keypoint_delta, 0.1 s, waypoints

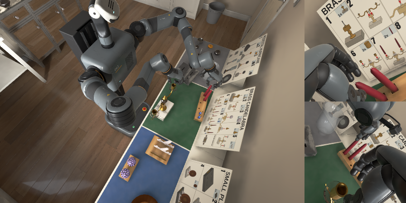R 141 758 525, 0 100 -3, 100 0 1, 38, tips 17 20 123, 26 74 125, 6 74 125, -13 40 66. L 402 827 545, 0 100 0, -94 0 33, 26, tips 17 -25 124, 25 -68 125, 6 -68 125, -13 -40 66. Base. Camera 996, 0 89 45, 100 0 0

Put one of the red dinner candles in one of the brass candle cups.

R500499501499500500499500499t500500500i500500500m500500500r500500500 L500534499504500501496500503t500500500i500501500m500500500r500500500 B500500500
